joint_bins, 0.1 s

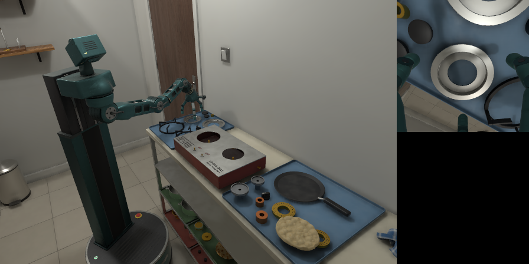R joints -85 70 40 -11 -71 -165, 158 654 64, 0 0 -100, -35 -94 0, 142, tips 0 -79 153, 68 39 153, -69 40 153. Torso joints 531. Base. Camera 1093 -774 789, -48 75 -46, 86 50 -7

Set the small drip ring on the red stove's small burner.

127 127 129 128 128 127 244 128 128 128 128 128 128 128 128 128 128 128 128 128
